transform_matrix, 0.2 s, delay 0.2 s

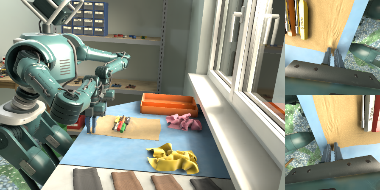R 266 -136 754, 0 0 -100, 100 -1 0, 12. L 269 79 754, 1 -1 -100, -100 0 -1, 12. Base. Camera 541 -1229 1242, -6 96 -28, 100 7 6
right matrix: 0.005 1.000 0.005 0.266 1.000 -0.005 0.003 -0.136 0.003 0.005 -1.000 0.754; gripper: 0.012
left matrix: -0.002 -1.000 0.009 0.269 -1.000 0.002 -0.006 0.079 0.006 -0.009 -1.000 0.754; gripper: 0.012
base: 0.000 0.000 0.000

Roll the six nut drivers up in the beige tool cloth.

right matrix: 0.006 1.000 0.005 0.270 1.000 -0.006 0.003 -0.136 0.003 0.005 -1.000 0.752; gripper: 0.007
left matrix: 0.002 -1.000 0.010 0.273 -1.000 -0.002 -0.004 0.080 0.004 -0.010 -1.000 0.752; gripper: 0.007
